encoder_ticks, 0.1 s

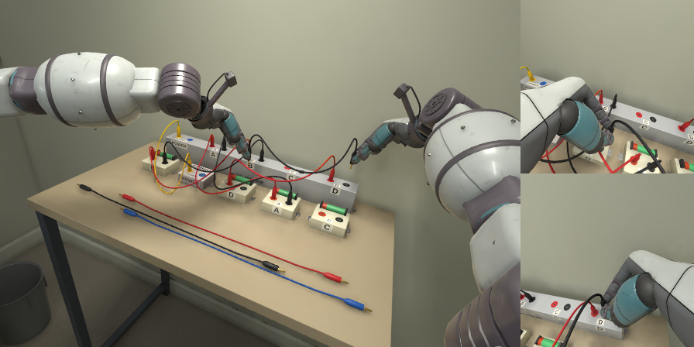R joints 131 40 -84 51 111 -59 20, 1028 -303 178, -3 59 -80, 100 -2 -5, 0, tips 18 46 153, 24 71 155, 9 56 78. L joints 132 32 -87 95 57 -67 115, 914 -25 158, 26 -57 -78, -86 -51 9, 0, tips 18 -47 153, 24 -71 156, 9 -56 79. Torso joints 286. Base. Camera 260 -314 483, 82 30 -48, 40 -91 11
3542,2506,1097,2626,3315,1381,2275,0,18,46,153,24,71,155,9,56,78,3555,2409,1053,3126,2701,1284,3359,0,18,-47,153,24,-71,156,9,-56,79,286,0,0,2048

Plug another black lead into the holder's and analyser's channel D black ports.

3523,2479,1103,2574,3324,1385,2231,0,23,66,146,28,51,148,9,56,78,3538,2394,1029,3139,2645,1239,3466,0,23,-63,148,27,-52,149,9,-56,79,287,0,0,2048
